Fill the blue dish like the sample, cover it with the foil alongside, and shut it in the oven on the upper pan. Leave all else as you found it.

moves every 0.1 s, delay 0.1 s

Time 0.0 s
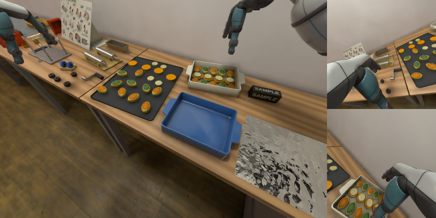C550 R567557384500600500520500598119t521486652i530630654m506630655e637551285 L389556364500600500481500402119t521513652i530370654m506370654e335567259 E512551

hold
E490499
E465498
E431496
E400494
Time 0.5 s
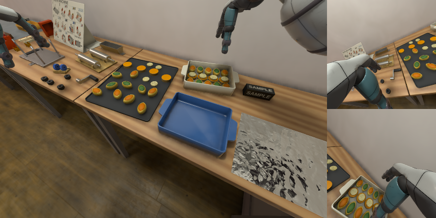C550 R556557388500600500513500599119t521486652i530630654m506630655e633551294 L380556356500600500488500401119t521513652i530370654m506370654e334567247 E508550

E381492
E381492
E399493
E432496
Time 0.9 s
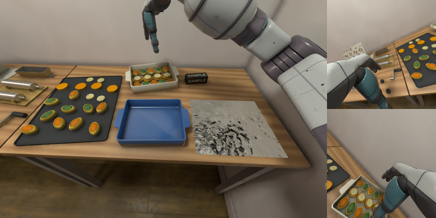C548 R480557395500600500467500594119t521486652i530630654m506630655e591552347 L337557287500600500534500406119t521513652i530370654m506370654e346567169 E481549

hold
hold
hold
hold
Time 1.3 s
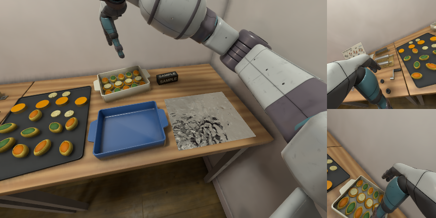C548 R452557389500600500451500587119t521486652i530630654m506630655e569552360 L330557257500600500550500414119t521513652i530370654m506370654e359567142 E471548

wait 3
B500502499
B501507496
B502513493
B502519490
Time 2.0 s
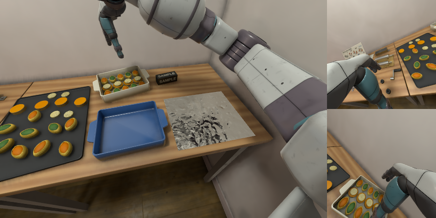C548 R452557389500600500451500587119t521486652i530630654m506630655e568552361 L330557257500600500551500414119t521513652i530370654m506370654e359567142 E470548

B502525487
B503529485
B504532483
B504535482
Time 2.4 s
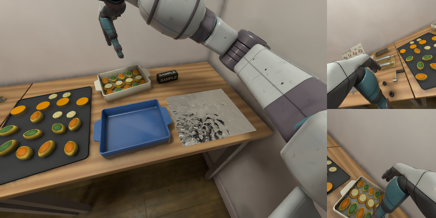C548 R452557389500600500451500587119t521486652i530630654m506630655e569552361 L330557257500600500551500414119t521513652i530370654m506370654e359567142 E470548

B505536480
B505537480
B504536481
B504535482
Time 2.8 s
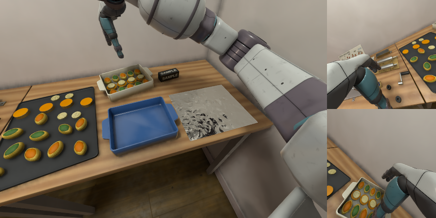C548 R452557389500600500451500587119t521486652i530630654m506630655e569552361 L330557257500600500551500414119t521513652i530370654m506370654e359567142 E470548

B504533483
B504529484
B503525486
B502520489
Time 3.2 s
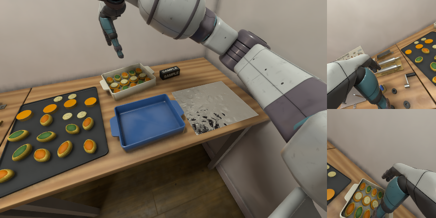C548 R452557389500600500451500587119t521486652i530630654m506630655e569552361 L330557257500600500551500414119t521513652i530370654m506370654e360567142 E470548

B501514493
B501508496
hold
hold
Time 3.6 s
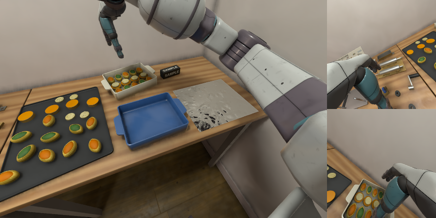C548 R452557389500600500451500587119t521486652i530630654m506630655e569552361 L330557257500600500551500414119t521513652i530370654m506370654e360567142 E470548

hold
hold
hold
hold
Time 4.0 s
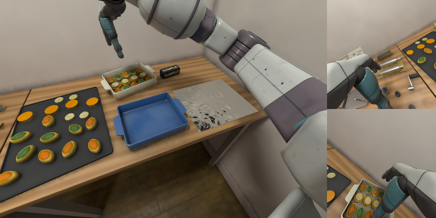C548 R452557389500600500451500587119t521486652i530630654m506630655e569552361 L330557257500600500551500414119t521513652i530370654m506370654e359567142 E470548

hold
hold
R500499500 L500499500
R500496500e501494500 L500496500e500495499
R500491500e503486499 L500491500e500490498
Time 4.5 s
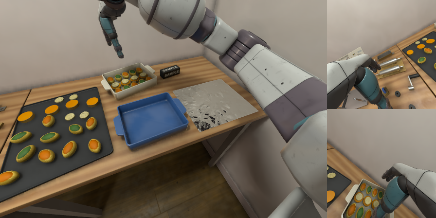C548 R452557389500600500451500587119t521486652i530630654m506630655e569552361 L330557257500600500551500414119t521513652i530370654m506370654e359567142 E470548

R501485499e503480498 L500486499e501484497
R501481499e503477498 L501482499e501480497
R500477499e503474498 L501478500e500476497
R500475500e502472498 L500475500e500472497
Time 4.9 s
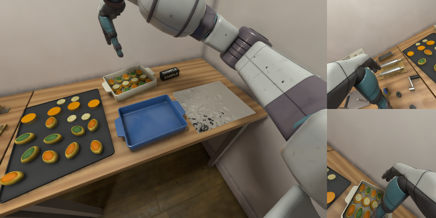C548 R451557390500600500451499587119t521486652i530630654m506630655e569549361 L330557257500600500551500414119t521513652i530370654m506370654e359566142 E470548

R500473500e501472497 L500473500e500470496
R500473500e501472497 L500474500501500500500e500471496
R500478500501500500500e502475497 L500478500e501476497
R500478500e502475497 L500478500e501476498
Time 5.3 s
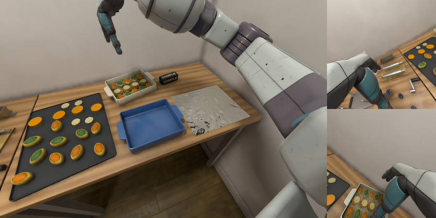C548 R450555392500600500451500587119t521486652i530630654m506630655e568547362 L329555259500600500550500414119t521513652i530370654m506370654e358562143 E470548

R499477500e502474497 L500477500e500475498
R500478500e502475498 L500478500e500475498
R500482500e502480498 L500482500e500480499
R500481500e502481498 L500481500e500480499
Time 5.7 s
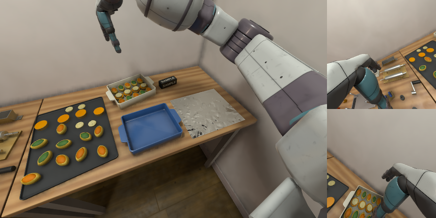C548 R449554394500600501451499587119t521486652i530630654m506630655e568545363 L328554261500600501551500414119t521513652i530370654m506370654e357561144 E470548

R500482500500500501500e501481497 L500482500e501480499
R500479500e502477497 L500479500e501477498
R500478500e502475497 L500478500e501476498
R500478500e501475497 L500478500e501476498
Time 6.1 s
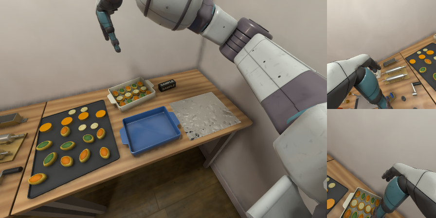C548 R448554395499600501451499587119t521486652i530630654m506630655e568544364 L326555263500600501550500414119t521513652i530370654m506370654e356560145 E470548

R500478500e501475496 L500479500e501476497
R500476500e502473496 L500476500501500501500e502473496
R501477499e502473495 L500478500e502474496
R501477499e502472495 L501477499e502473497
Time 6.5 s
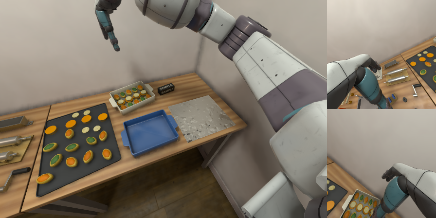C548 R446554398499600501451498587119t521486652i530630654m506630655e567543365 L325555266500600501550501414119t521513652i530370654m506370654e355559146 E470548

R500476500501500500500e502471494 L501477500e501473497
R500478500e502472494 L500478500e502473497
R500479500e503473493 L500479500e502474497
R500479500e503472492 L500479500e502475497
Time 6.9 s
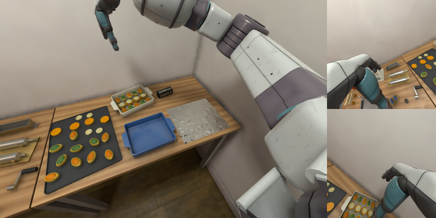C548 R444556402499600502451498587119t521486652i530630654m506630655e565542367 L323556270499600501550501414119t521513652i530370654m506370654e353559149 E470548

R500480500e503472491 L500479500e502476498
R500480500e502471490 L500479500e502478500
R500483500e502472489 L500482500e503481501
R500487501e502474488 L500487501499500500500e503485502
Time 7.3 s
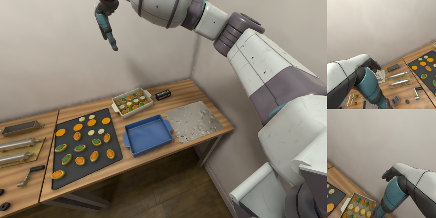C548 R441558408499600502451498587119t521486652i530630654m506630655e562542369 L319559275500600501550501414119t521513652i530370654m506370654e351560154 E470548

R500495501499500500500e502480489 L499493501e503490503
R499501501e500490493 L499498502e502495503
R499506501499500499500e499499498 L499504502499500499500
R499504501
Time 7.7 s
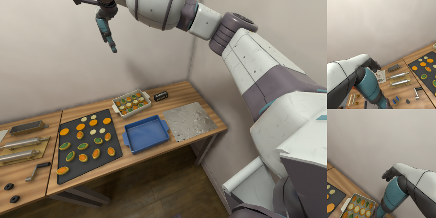C548 R437564415499600501451499587119t521486652i530630654m506630655e559542372 L315564283500600500551500414119t521513652i530370654m506370654e348564162 E470548

R500498501
hold
hold
B500500499
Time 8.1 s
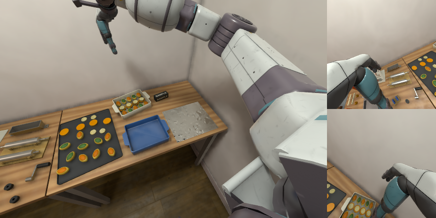C548 R437566415500600500451500587119t521486652i530630654m506630655e559543371 L315565283501600500551499414119t521513652i530370654m506370654e348565162 E470548

B499503494
B498509485
B496515475
B495520466
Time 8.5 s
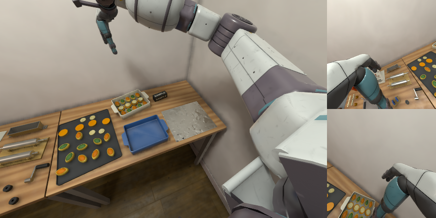C548 R437566415500600500451500587119t521486652i530630654m506630655e558543371 L315565283500600500551499414119t521513652i530370654m506370654e347565162 E470548

B494525458
L500499498 B494529451
B493532445
B492535440
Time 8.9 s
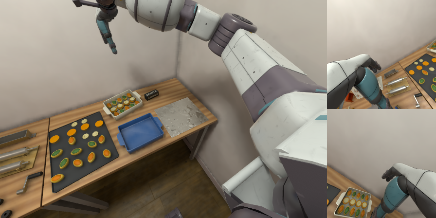C548 R437565415500600500451500587119t521486652i530630654m506630655e559543372 L315565283500600500551499414119t521513652i530370654m506370654e348565162 E470548

B492537437
B492538435
B492539434
B492538435
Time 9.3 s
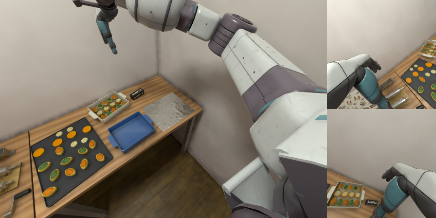C548 R437565415500600500451500587119t521486652i530630654m506630655e559543371 L315565282501600499551499414119t521513652i530370654m506370654e348564162 E470548

B493536438
B493534442
B494531447
B494527454
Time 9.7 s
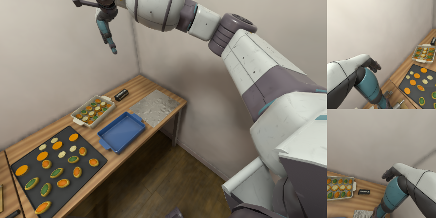C548 R437565415500600500451500587119t521486652i530630654m506630655e559543371 L315565282501600499551499414119t521513652i530370654m506370654e348564162 E470548

B495522461
B496517470
B497512479
B498507489
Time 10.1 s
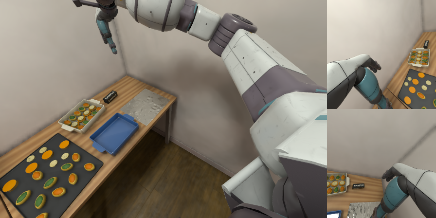C548 R437565415500600501451500587119t521486652i530630654m506630655e560543371 L315565282501600500551499414119t521513652i530370654m506370654e348564163 E470548

hold
hold
hold
hold
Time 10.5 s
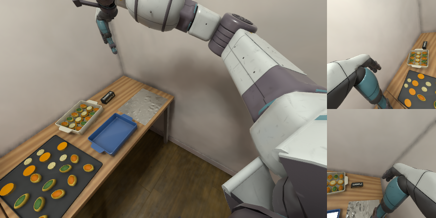C548 R437565415500600500451500587119t521486652i530630654m506630655e559543371 L315565282501600500551499414119t521513652i530370654m506370654e348564162 E470548

hold
hold
E502500
R500500500 L500500500 E519502
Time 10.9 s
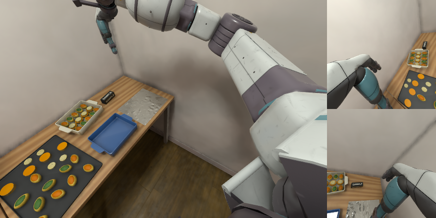C548 R437565415500600500451500587119t521486652i530630654m506630655e559543371 L315565282501600500551500414119t521513652i530370654m506370654e348564162 E470548

E548507
E582512
E608515
E617517
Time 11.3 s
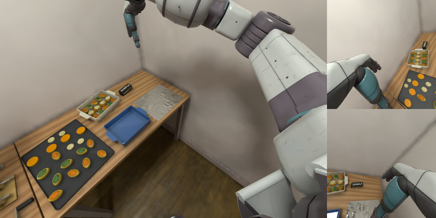C549 R476565425500600500470500595119t521486652i530630654m506630655e586542357 L330564320500600500531500405119t521513652i530370654m506370654e337564196 E482550

E607515
E578511
hold
hold
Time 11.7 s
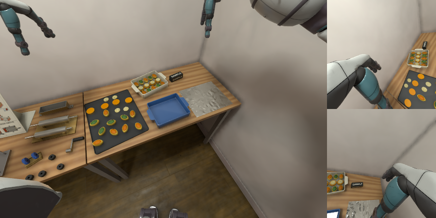C553 R557564419500600500512500599119t521486652i530630654m506630655e630541312 L381563384500600500490500401119t521513652i530370654m506370654e336563267 E507553

hold
hold
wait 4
R499501500500500501500
R497502499500500502500
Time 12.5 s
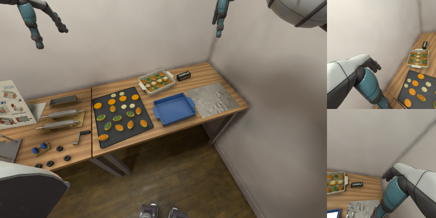C553 R565564417500600500516500599119t521486652i530630654m506630655e633541307 L387563389500600500486500401119t521513652i530370654m506370654e337563274 E509553

R494504498499500503500
R492505498499500505500
R489506497498500507500
R488507496498500508500
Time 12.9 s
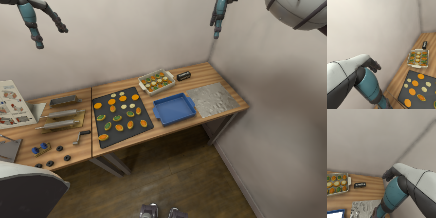C553 R562566416494600499516502599119t521486652i530630654m506630655e633543307 L387563389500600500486500401119t521513652i530370654m506370654e337563274 E509553

R486507495498500509500
R484508494498500511500
R481508494497500512500
R480508493496500513500
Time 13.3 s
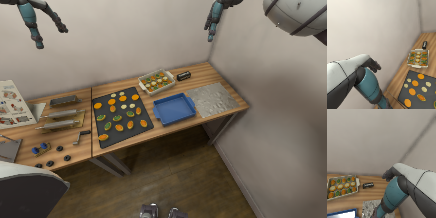C553 R555569414481598496515507599119t521486652i530630654m506630655e633547306 L387563389500600500486500401119t521513652i530370654m506370654e337563274 E509553

R478509491496501515500e499521499
R478508490495501517500
R477507489494501518500
R477504489494502519500
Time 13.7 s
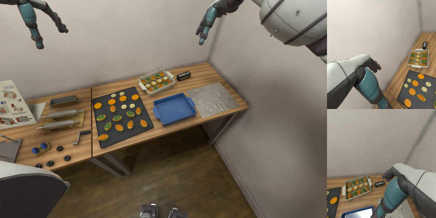C553 R545572410460591490513517598119t521486652i530630654m506630655e633555305 L387563389500600499486500401119t521513652i530370654m506370654e338563274 E509553

R477504488493502520500
R478502487492502521500e500528494
R478499486492503522500e499530493
R480497486491503523500e500530492
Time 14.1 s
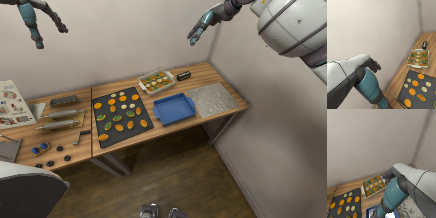C553 R534572404435574483509530595119t521486652i530630654m506630655e633564303 L387563389500600500486500401119t521513652i530370654m506370654e337563274 E509553

R482494486490503524500e500528490
R485493486488504525500e500530489
R488489486487504526500e500530487
R492488487487504526500e500532486
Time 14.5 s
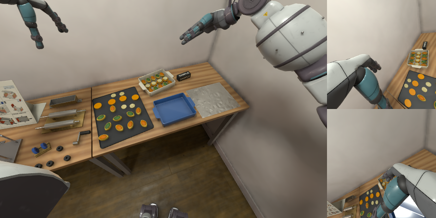C553 R525567397411540477500548588119t521486652i530630654m506630655e633579298 L387563389500600500486500401119t521513652i530370654m506370654e337563274 E509553

R496485488486505526500e499532484
R499484488485505527500
R501483489484505529500
R504484490483505530500
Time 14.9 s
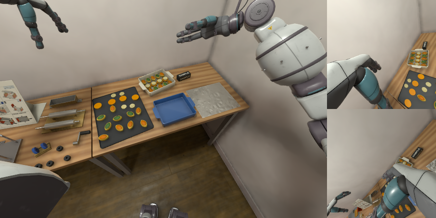C553 R523559393402505479487561578119t521486652i530630654m506630655e633589293 L387563389500600500486500401119t521513652i530370654m506370654e337563274 E509553

R506483492482505530500
R509482494481505531500
R513484496480504532500
R518487497479504532500
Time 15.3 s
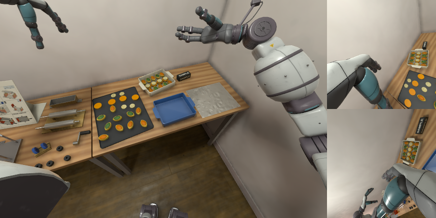C553 R527550390409459492463569562119t521486652i530630654m506630655e632602285 L387563389500600500486500401119t521513652i530370654m506370654e337563274 E509553

R523489498478504532500
R529492499478504533500
R534497500478503533500
R538502501477503533500
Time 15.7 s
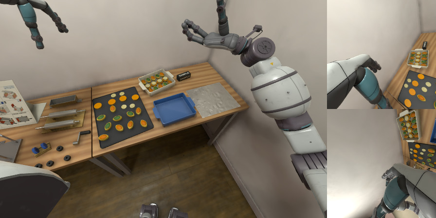C553 R539544390437424515435562544119t521486652i530630654m506630655e629616274 L387563389500600500486500401119t521513652i530370654m506370654e337563274 E509553

R542507501477502534500
R545513500477502534500
R546519500477502533500
R547523499477501533500
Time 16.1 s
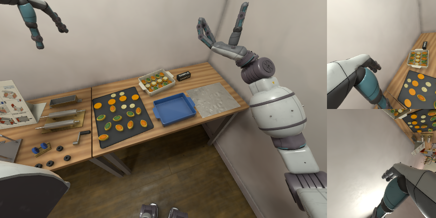C553 R558547392478414545412538528119t521486652i530630654m506630655e625628261 L387563389500600500486500401119t521513652i530370654m506370654e337563274 E509553

R548528497478501533500
R547533495479501533500
R546537493480501533500
R544540490480501532500
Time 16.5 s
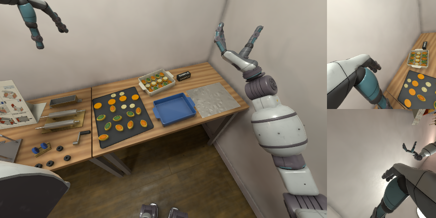C553 R580559392515432571403502522119t521486652i530630654m506630654e622637246 L387563389500600500486500401119t521513652i530370654m506370654e337563274 E509553

R542543488481502531500
R540544485482502531500
R537547482482502531500
R533547479483502530500
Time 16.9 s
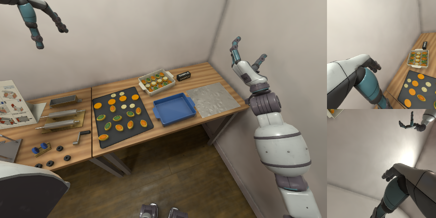C553 R599578387540467586410466528119t521486652i530630654m506630655e618643229 L387563389500600500486500401119t521513652i530370654m506370654e337563274 E509553

R530547478484502529500
R527546476485503528500
R524544474486503527500
R520543472486503526500
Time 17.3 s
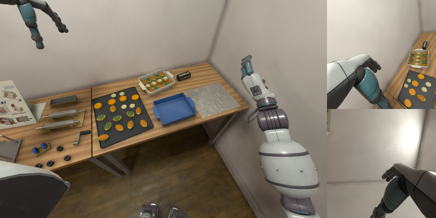C553 R611600378547506588431440541119t521486652i530630654m506630654e614646213 L387563389500600500486500401119t521513652i530370654m506370654e337563274 E509553

R517541471487503525500
R515539471488503523500
R513536471488504522500
R511533471489504521500
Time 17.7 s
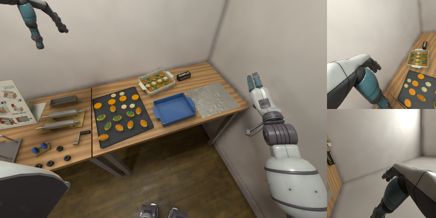C553 R619620364541542581460429557119t521486652i530630654m506630654e610646196 L387563389500600500486500401119t521513652i530370654m506370654e337563274 E509553

R508531471490504520500
R506529471490504519500
R505526472491504517500
R504522474492503516500
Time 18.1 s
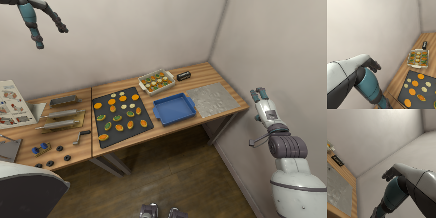C553 R621632353532561573481429568119t521486652i530630654m506630654e608645187 L387563389500600500486500401119t521513652i530370654m506370654e337563274 E509553

R503520476492503515500
R502518477493503513500
R501517478493503512500
R501514480494503511500
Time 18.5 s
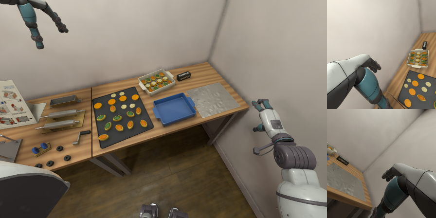C553 R622641342521574565498434575119t521486652i530630654m506630654e606643178 L387563389500600500486500401119t521513652i530370654m506370654e337563274 E509553

R500511483495503509500
R500510485496502507500
R500508488496502506500
R500506490497502506500
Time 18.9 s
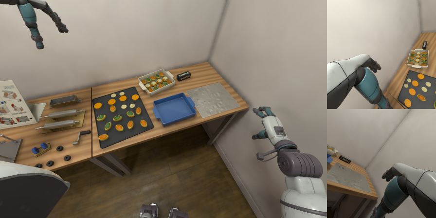C553 R622645335513580559509440580119t521486652i530630654m506630654e604641172 L387563389500600500486500401119t521513652i530370654m506370654e338563274 E509553

R499504492498501504500
R500503495498501503500
R500501498
hold
